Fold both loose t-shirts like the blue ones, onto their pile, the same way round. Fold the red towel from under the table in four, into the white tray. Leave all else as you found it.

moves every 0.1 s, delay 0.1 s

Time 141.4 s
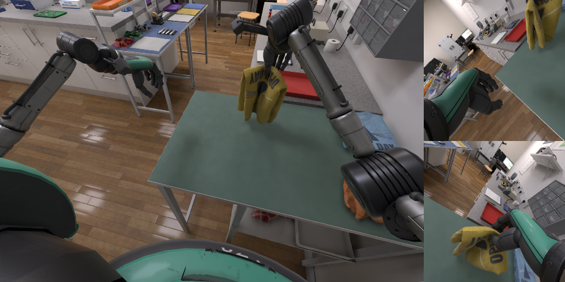C551 R548568380506598517531482593001t515541623i521558625m504557625r488552622l472554610e575565282 L456580372510598515445518418027t515474625i521433625m504432625r487432621l472430609e396568279 E515550

hold
hold
hold
hold
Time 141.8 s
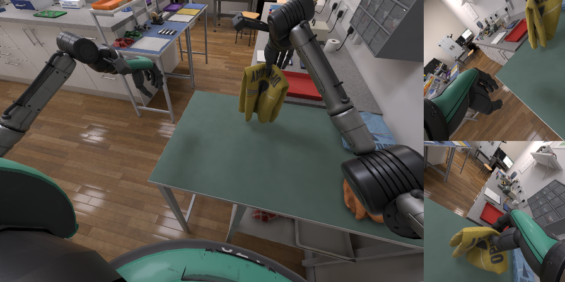C551 R548567380506598517532482593001t515541623i521558625m504557625r488552622l472554610e575563283 L456580372510598515445518418027t515474625i521433625m504432625r487432621l472430609e396568279 E515550

hold
hold
hold
hold
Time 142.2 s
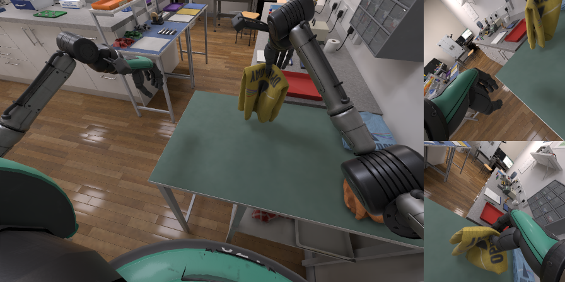C551 R548567380506598517532482593001t515541623i521558625m504557625r488552622l472554610e575564283 L456580372510598515445518418027t515474625i521433625m504432625r487432621l472430609e396568279 E515550

hold
hold
hold
hold
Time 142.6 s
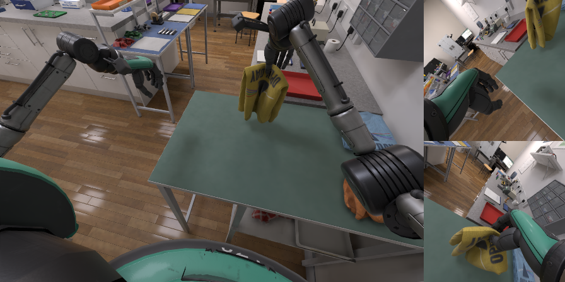C551 R548567380506598517532482593001t515541623i521558625m504557625r488552622l472554610e575564283 L456580372510598515445518418027t515474625i521433625m504432625r487432621l472430609e396568279 E515550

hold
hold
hold
hold
hold
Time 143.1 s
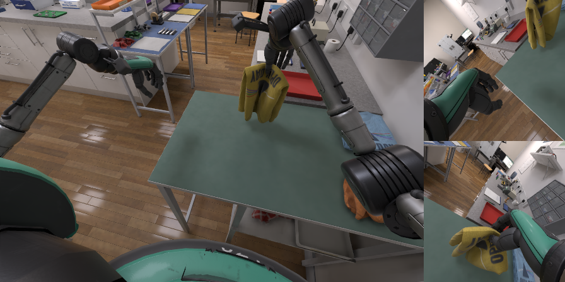C551 R548567380506598517532482593001t515541623i521558625m504557625r488552622l472554610e575564283 L456580372510598515445518418027t515474625i521433625m504432625r487432621l472430609e396568279 E515550

hold
hold
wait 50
R505496501501504503500e507495501
R511493502502508506500e511492501
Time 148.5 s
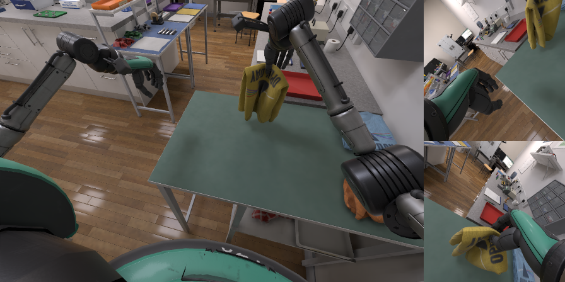C551 R548567380505598517532482593001t515541623i521558625m504557625r488552622l472554610e575564283 L456580372510598515445518418027t515474625i521433625m504432625r487432621l472430609e396568279 E515550

R514491502502509508500e509494500
R513492502502509508500e505497500
R512492502503509507500e506496500
R512492502503509507500e509493500
